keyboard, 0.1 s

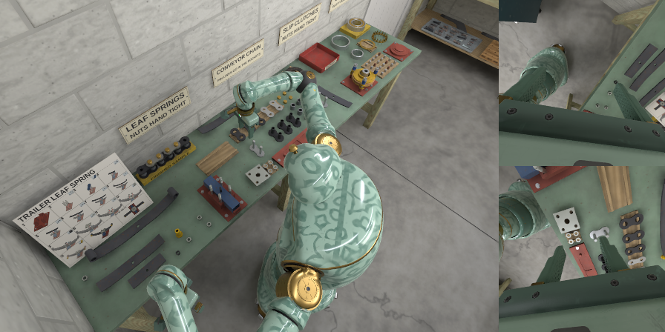R -12 957 768, 1 100 0, -59 0 81, 56. L -193 959 131, 1 100 0, -86 1 51, 110. Base. Camera 1268, 0 85 53, 100 0 0

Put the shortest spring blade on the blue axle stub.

R> f9 L> d1 f9
